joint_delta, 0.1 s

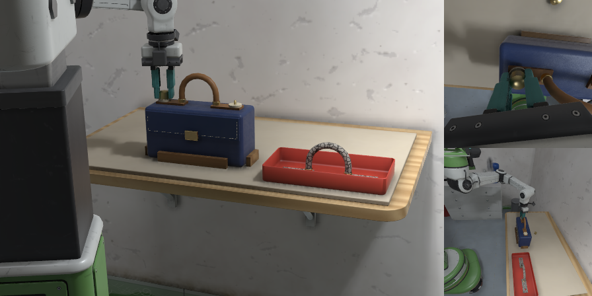R joints -31 85 98 104 -84 -83 114, 730 -165 173, 0 0 -100, -14 -99 0, 25. Torso joints 435. Base. Camera -962 -239 595, 95 -4 -32, -5 -100 -3

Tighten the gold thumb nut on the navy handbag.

R502511510499491512802475 B500500500
